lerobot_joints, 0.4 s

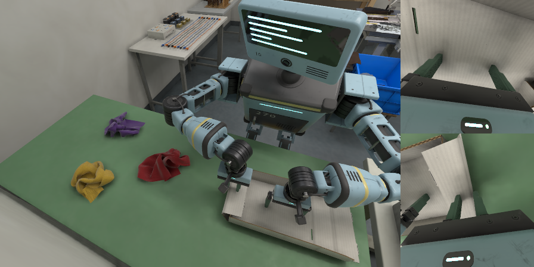R joints 127 27 -90 98 95 -91 68, 508 -90 77, -1 1 -100, 7 -100 -1, 27. L joints 117 30 -88 104 86 -91 78, 491 107 15, 1 0 -100, 8 -100 0, 109. Torso joints 332. Base. Camera 855 -37 751, -61 -31 -73, -40 91 -5
{"right_j1.pos": 127.2, "right_j2.pos": 26.6, "right_j3.pos": -89.9, "right_j4.pos": 98.2, "right_j5.pos": 95.4, "right_j6.pos": -91.3, "right_j7.pos": 67.8, "right_grip.pos": 25, "left_j1.pos": 117.3, "left_j2.pos": 30.3, "left_j3.pos": -87.9, "left_j4.pos": 104.3, "left_j5.pos": 85.7, "left_j6.pos": -90.7, "left_j7.pos": 78.5, "left_grip.pos": 99, "t1.pos": 332.2, "forward.pos": 0.0, "left.pos": 0.0, "turn_left.pos": 0.0}

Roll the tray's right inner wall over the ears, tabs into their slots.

{"right_j1.pos": 122.6, "right_j2.pos": 19.7, "right_j3.pos": -90.5, "right_j4.pos": 84.5, "right_j5.pos": 104.0, "right_j6.pos": -97.3, "right_j7.pos": 61.4, "right_grip.pos": 21, "left_j1.pos": 116.7, "left_j2.pos": 30.0, "left_j3.pos": -88.5, "left_j4.pos": 103.5, "left_j5.pos": 85.2, "left_j6.pos": -90.3, "left_j7.pos": 77.9, "left_grip.pos": 99, "t1.pos": 330.9, "forward.pos": -0.1, "left.pos": 0.0, "turn_left.pos": 0.0}
